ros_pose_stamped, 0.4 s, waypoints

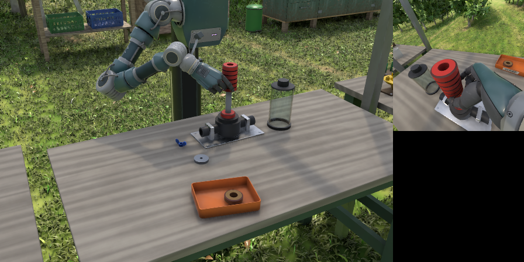R 393 -20 201, -15 70 -69, 98 22 0, 31, tips 16 14 124, 15 75 126, 7 45 63, -10 43 56, -22 42 51. Base. Camera 1605 -613 738, -82 32 -47, 37 93 -1
pose: {position: {x: 0.3931, y: -0.0200, z: 0.2015}, orientation: {x: -0.575, y: -0.718, z: -0.247, w: 0.305}}
gripper: {position: 0.0307}
thumb: {thumb_x: 0.0159, thumb_y: 0.0139, thumb_z: 0.1244}
index: {index_x: 0.0148, index_y: 0.0747, index_z: 0.1256}
middle: {middle_x: 0.0066, middle_y: 0.0446, middle_z: 0.0628}
ring: {ring_x: -0.0101, ring_y: 0.0433, ring_z: 0.0557}
little: {little_x: -0.0218, little_y: 0.0418, little_z: 0.0509}
base: {forward: 0.0000, left: 0.0000, turn_left: 0.000}

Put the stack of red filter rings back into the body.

pose: {position: {x: 0.3937, y: -0.0206, z: 0.1758}, orientation: {x: -0.574, y: -0.718, z: -0.247, w: 0.305}}
gripper: {position: 0.0154}
thumb: {thumb_x: 0.0179, thumb_y: 0.0388, thumb_z: 0.1194}
index: {index_x: 0.0180, index_y: 0.0509, index_z: 0.1195}
middle: {middle_x: 0.0066, middle_y: 0.0446, middle_z: 0.0627}
ring: {ring_x: -0.0102, ring_y: 0.0436, ring_z: 0.0554}
little: {little_x: -0.0214, little_y: 0.0419, little_z: 0.0511}
